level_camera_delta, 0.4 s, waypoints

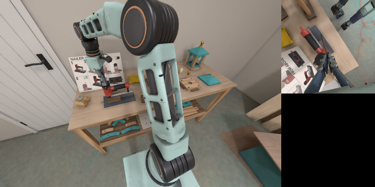R -233 384 467, 0 100 0, -4 0 -100, 3. Base. Camera 616, 0 72 69, 100 0 0

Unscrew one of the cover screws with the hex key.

R498500497500609500497 B500500500
